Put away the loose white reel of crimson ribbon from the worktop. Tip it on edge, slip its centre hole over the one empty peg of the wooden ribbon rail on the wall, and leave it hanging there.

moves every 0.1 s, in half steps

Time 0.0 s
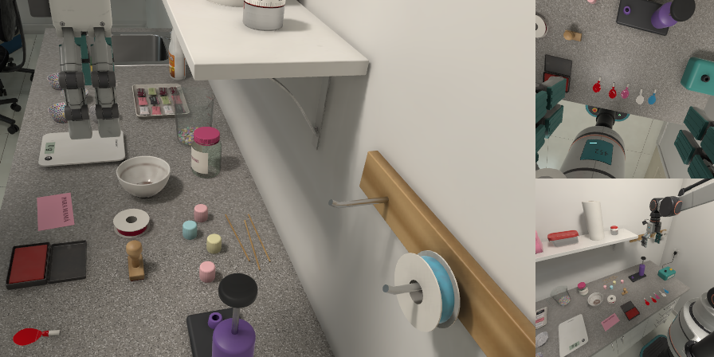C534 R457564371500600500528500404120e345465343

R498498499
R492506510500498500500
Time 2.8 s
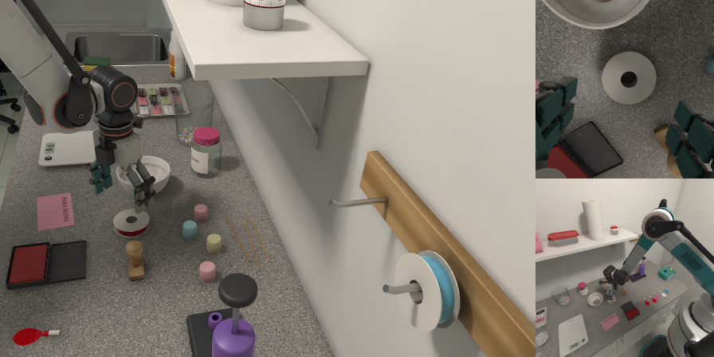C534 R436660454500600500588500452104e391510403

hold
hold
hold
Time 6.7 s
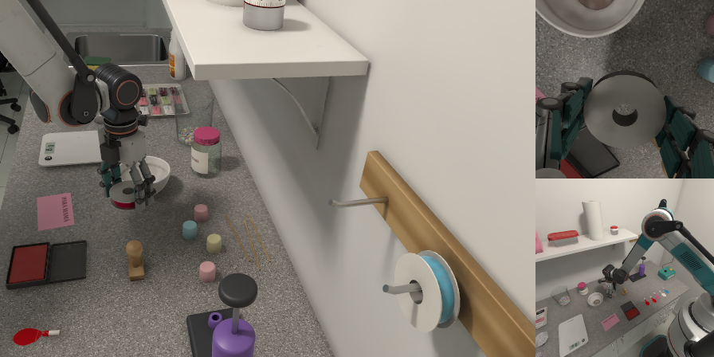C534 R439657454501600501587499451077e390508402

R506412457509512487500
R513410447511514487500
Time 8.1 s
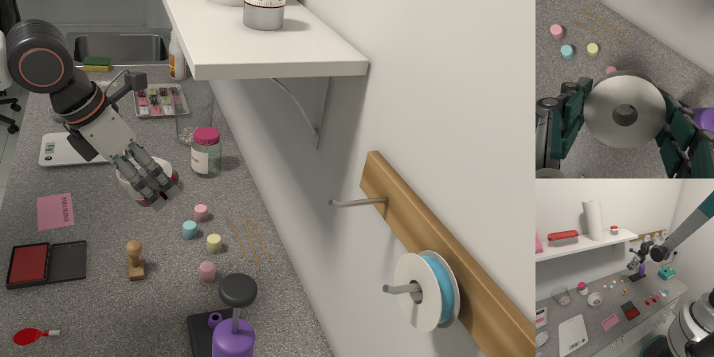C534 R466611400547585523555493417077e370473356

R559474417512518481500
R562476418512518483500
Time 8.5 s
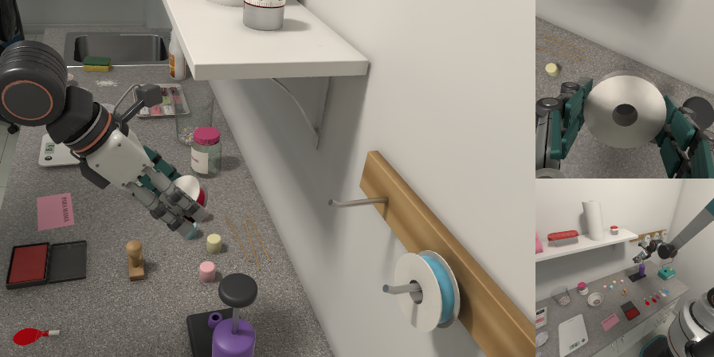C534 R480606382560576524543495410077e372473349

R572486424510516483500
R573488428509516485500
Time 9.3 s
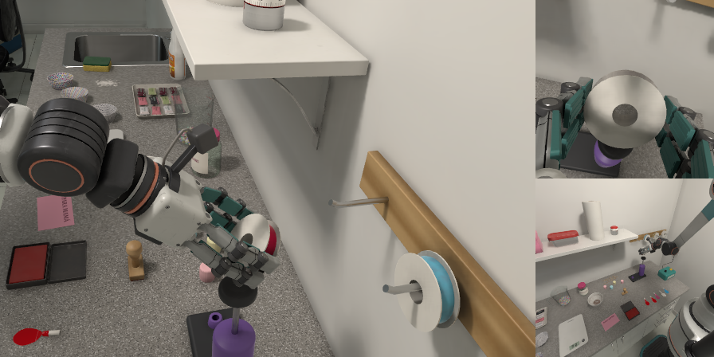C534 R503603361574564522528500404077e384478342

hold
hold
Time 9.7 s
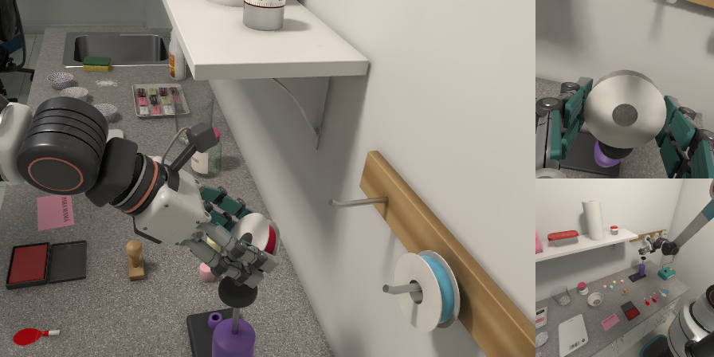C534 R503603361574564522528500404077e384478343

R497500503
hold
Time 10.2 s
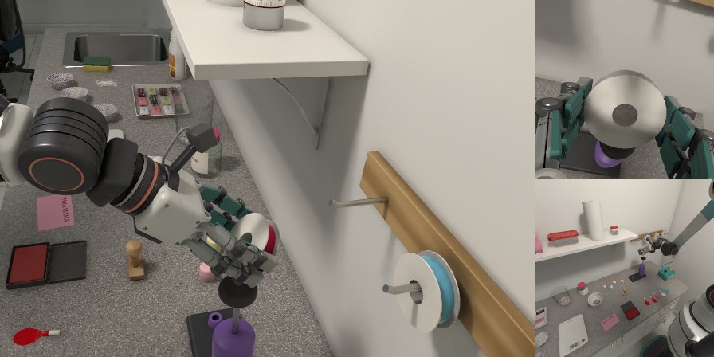C534 R503603361574564522528500404077e385478343

R499490496501500496500
R502478493503500489500
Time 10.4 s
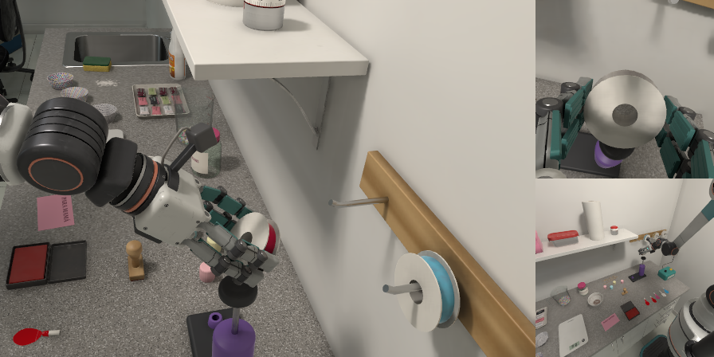C534 R503603361574563522528500404077e384478343

R506468492506500482500
R509466494507500478500
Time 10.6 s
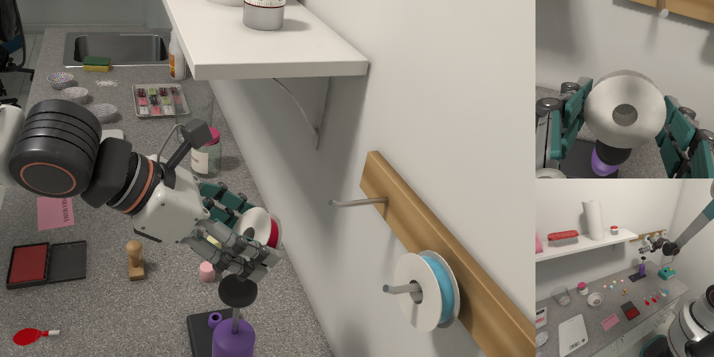C534 R504599360578558523528500404077e384478342

R511468493508500473500
R513468493510500473500
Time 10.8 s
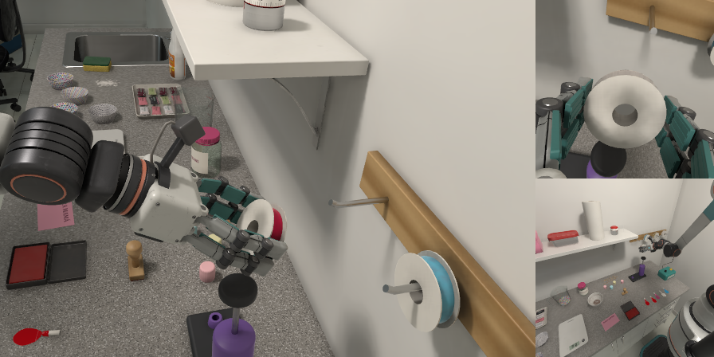C534 R506596360584549524528500404077e385478341

R515470494510500473500
R516472496507500471500
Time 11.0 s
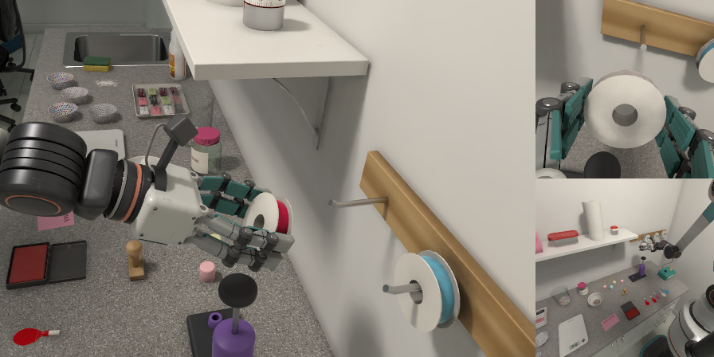C534 R508593359588540526528500404077e387480341

R518474498507500471500
R520474499509500471500
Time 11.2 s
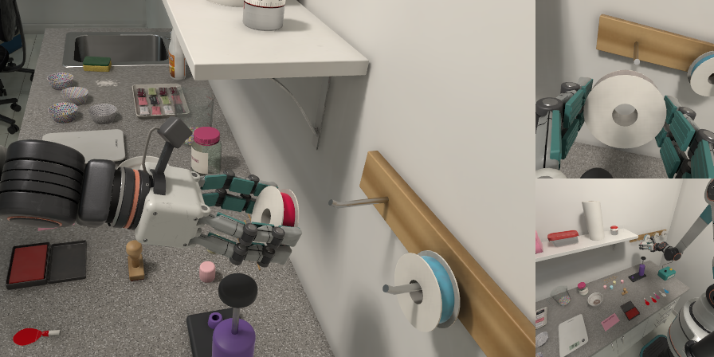C534 R510590359592529527528500404077e391482341

R525476502510500473500
R530480505508500475500
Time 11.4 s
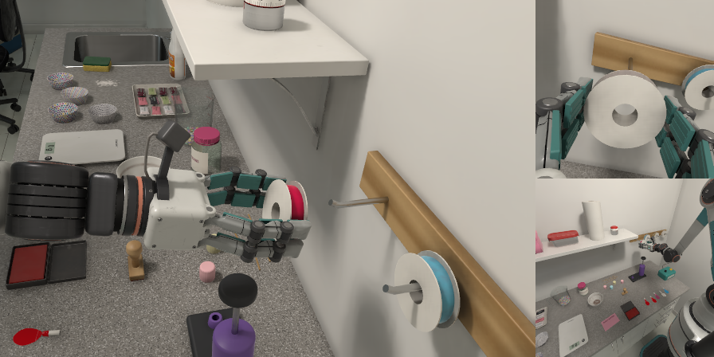C534 R513588359594518528528500404077e395485340

R534486506505500480500
R537492509503500489500
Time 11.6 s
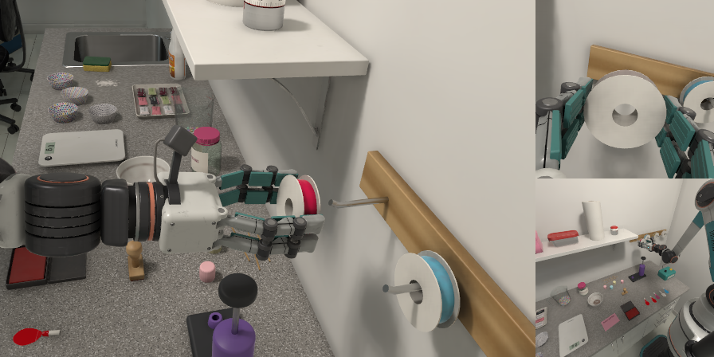C534 R516587360595512528528500404077e399489341

R538496511
R538498513
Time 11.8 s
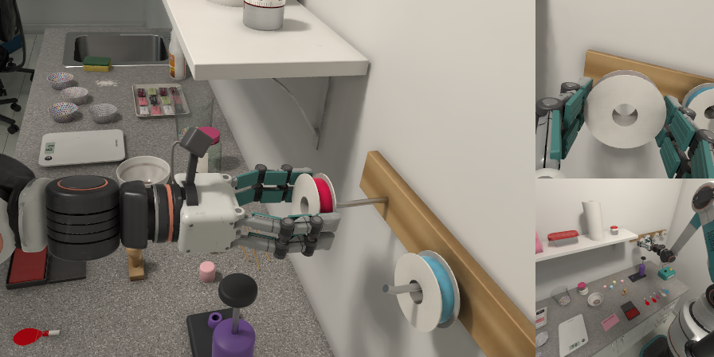C534 R520586361596509528528500404077e401490341

R538496513
R536496512
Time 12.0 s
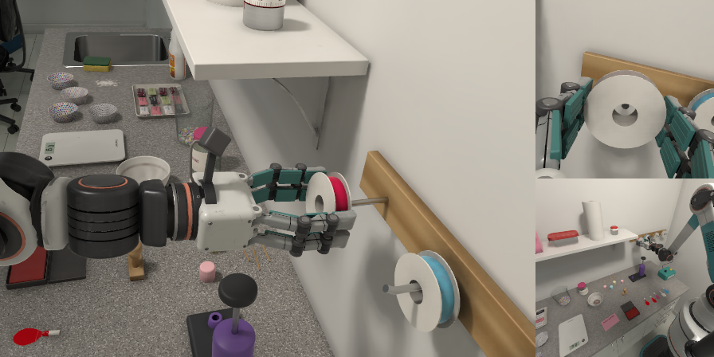C534 R526586362596509528528500404077e403492342

R536498512
R536500512
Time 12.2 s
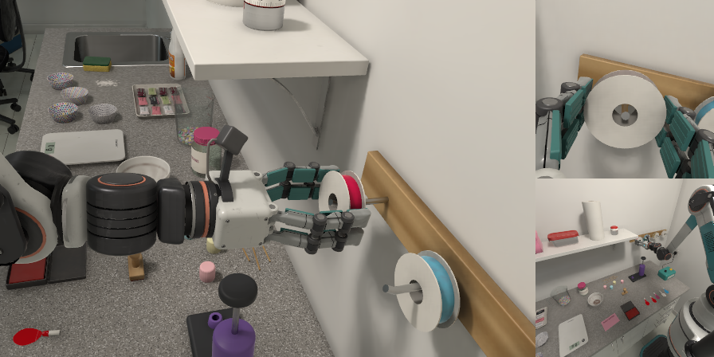C534 R531587364596509528528500404077e404493343

R533504510
R529508509
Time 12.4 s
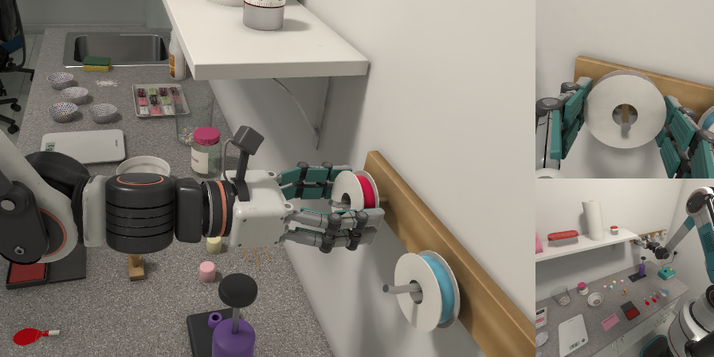C534 R535587365596509528528500404077e406495343

R520508505
R507502502
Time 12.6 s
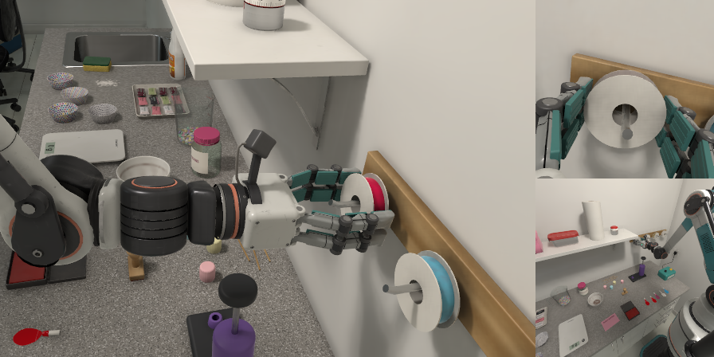C534 R538589366596509528528500404077e408497344

hold
hold
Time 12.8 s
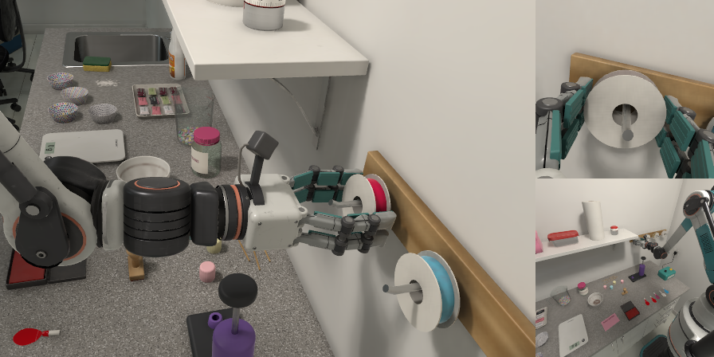C534 R538589366596509528528500404077e408497344

hold
hold
R498498499500500500525
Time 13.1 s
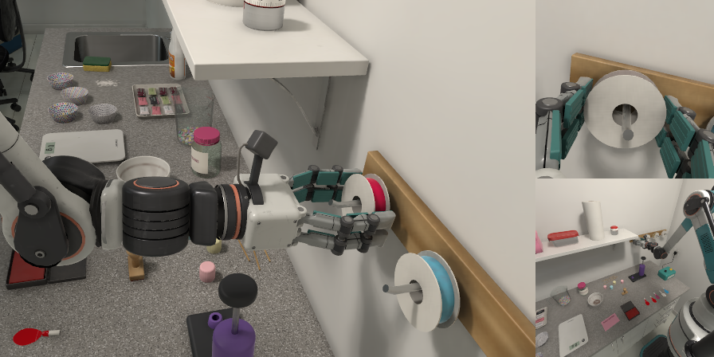C534 R538589366596509528528500404077e408497344

hold
hold
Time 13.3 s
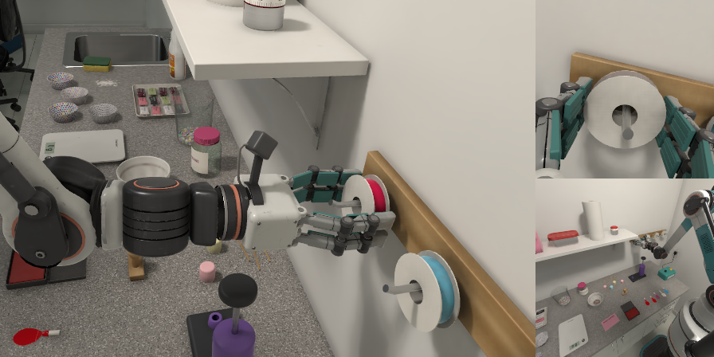C534 R538589366596509528528500404078e408497344

hold
hold
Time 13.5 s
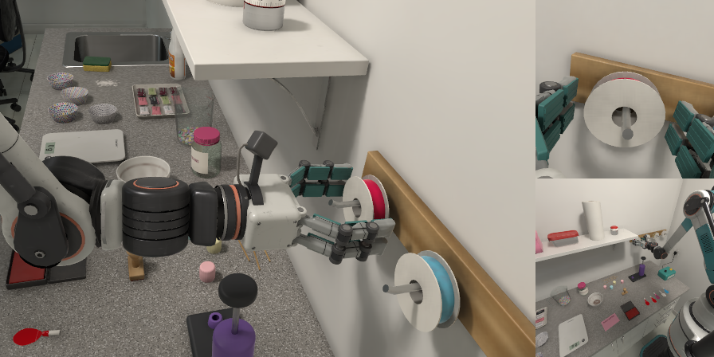C534 R538589366596509528528500404102e408497344

hold
R496496499
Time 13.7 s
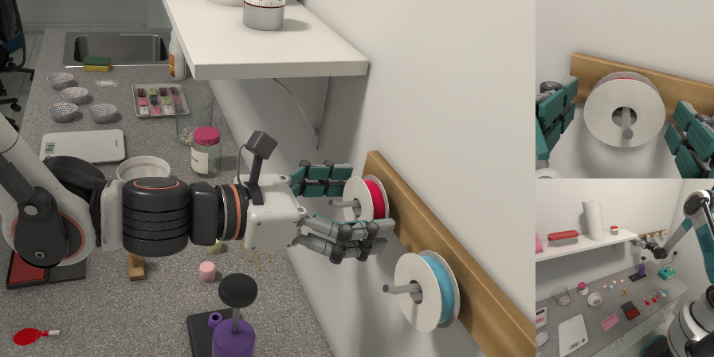C534 R538589366596509528528500404102e408497344

R482496494
R467496490
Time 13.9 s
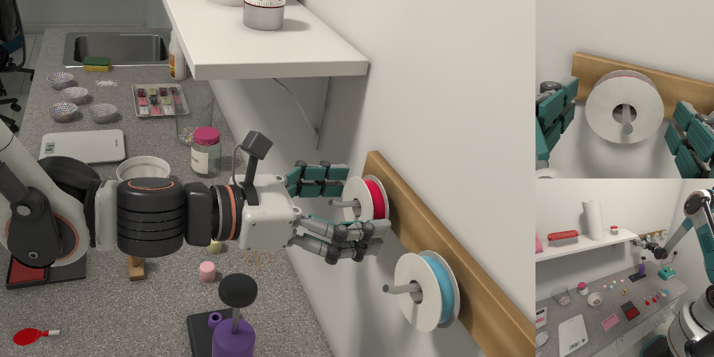C534 R535589365596509528528500404102e408496344

R449494486
R437494481
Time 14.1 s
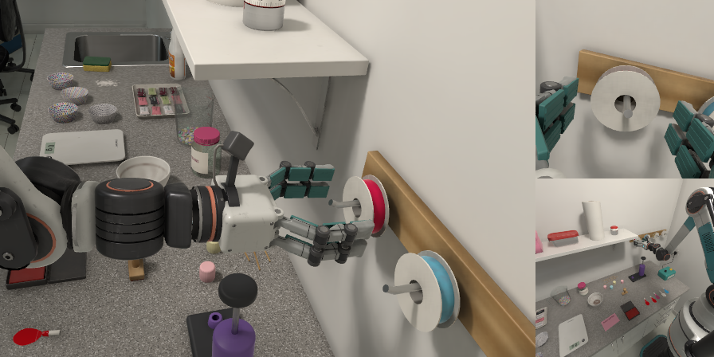C534 R529588364596509528528500404102e406494343

R433492480
R435490479
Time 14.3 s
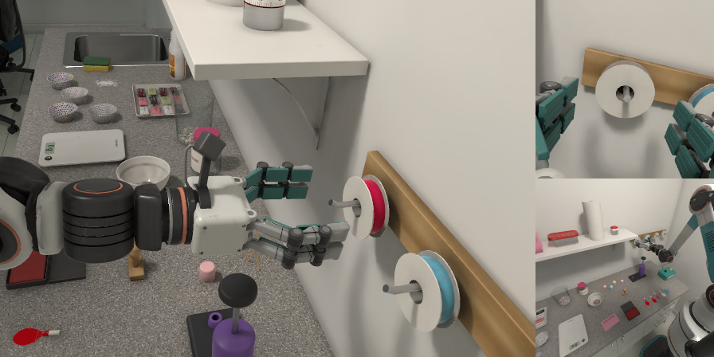C534 R522588361596509528528500404102e403492342

R442488482
R451488486
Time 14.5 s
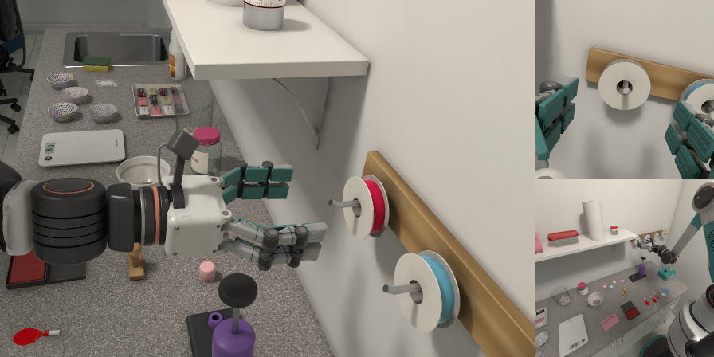C534 R516587359596509528528500404102e401490341

R471492491
hold
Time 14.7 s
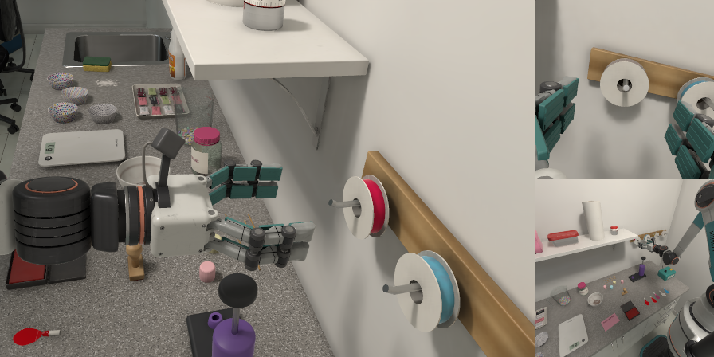C534 R513586359596509528528500404102e399488340

hold
hold
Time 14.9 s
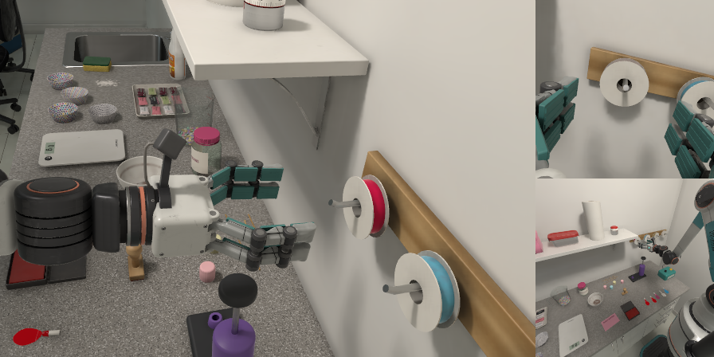C534 R514586359596509528528500404102e399488340

hold
hold
R496496499
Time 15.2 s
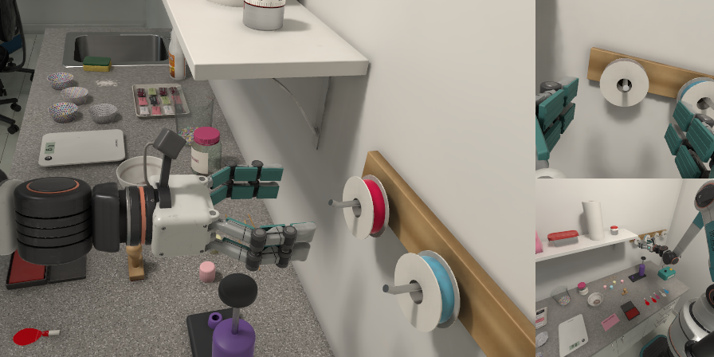C534 R514586359596509528528500404102e399488340

R495494497
hold
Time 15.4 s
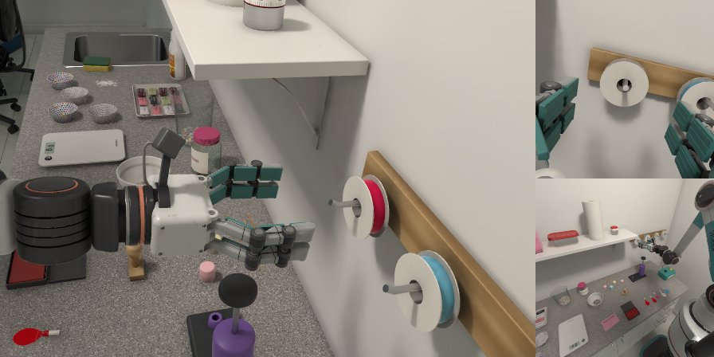C534 R514586359596509528528500404102e399488340

hold
R498498500
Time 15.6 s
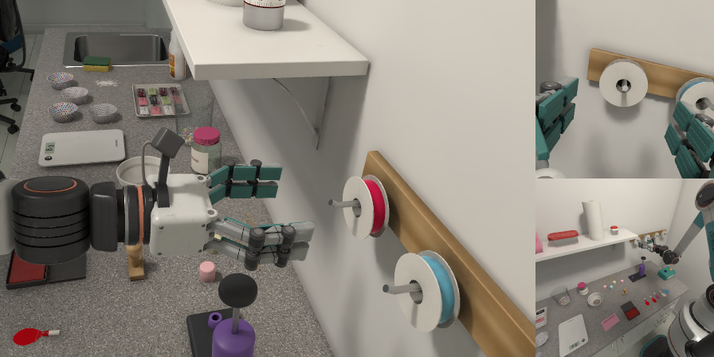C534 R513586358596509528528500404102e399488340

hold
hold
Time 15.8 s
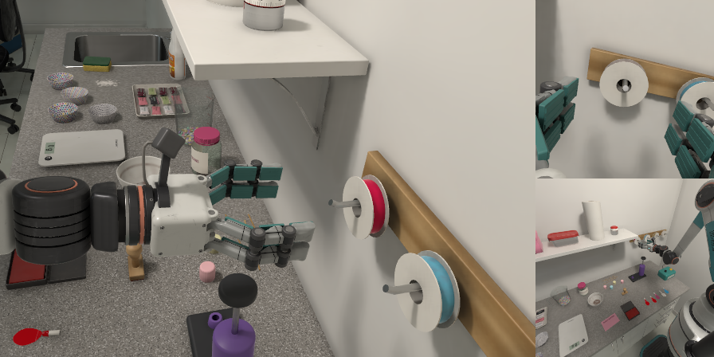C534 R514586359596509528528500404102e399488340

hold
hold
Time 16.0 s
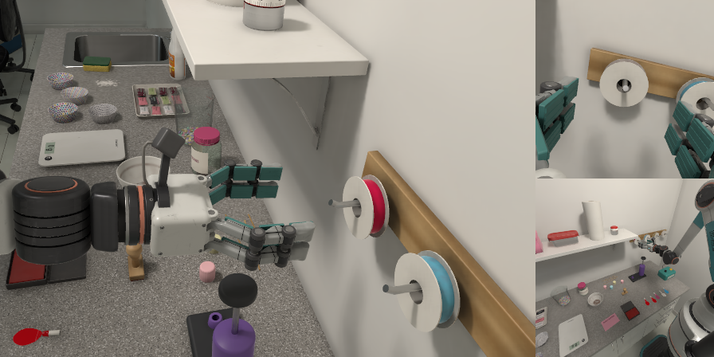C534 R514586359596509528528500404102e399488340

hold
hold
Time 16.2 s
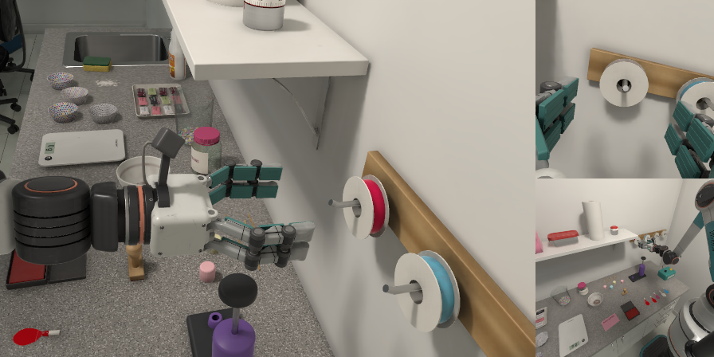C534 R514586359596509528528500404102e399488340

hold
hold
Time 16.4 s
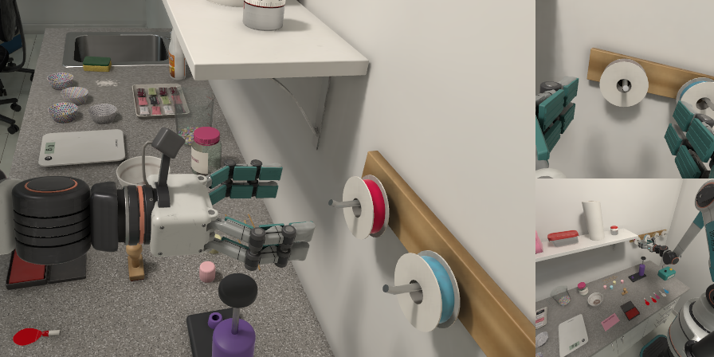C534 R514586359596509528528500404102e399488340

done
